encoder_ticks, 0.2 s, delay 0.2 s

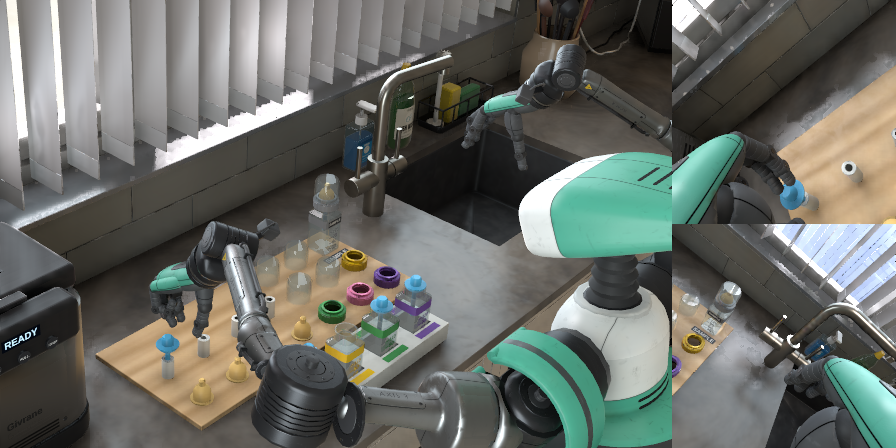R joints 137 81 -95 112 -91 87 -149, 463 -347 254, 0 0 -100, 100 0 0, 96, tips 15 -12 123, 21 106 124, 4 106 125, -13 107 122, -28 104 102. L joints 127 59 -114 97 81 -61 42, 595 276 122, -1 0 -100, -100 -1 1, 30, tips 15 -25 125, 23 -70 126, 6 -70 126, -10 -40 66, -21 -39 60. Torso joints 232. Base. Camera -423 1208 1131, 53 -67 -51, -76 -65 7
3605,2968,968,3319,1012,3036,350,96,15,-12,123,21,106,124,4,106,125,-13,107,122,-28,104,102,3491,2717,756,3156,2968,1352,2530,30,15,-25,125,23,-70,126,6,-70,126,-10,-40,66,-21,-39,60,232,0,0,2048

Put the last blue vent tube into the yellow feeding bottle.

3604,2968,968,3319,1012,3036,350,96,15,-12,123,21,106,124,4,106,125,-13,107,122,-28,104,102,3461,2684,754,3076,2981,1386,2484,31,15,-25,125,23,-70,126,6,-70,126,-10,-40,66,-21,-39,60,232,0,0,2048
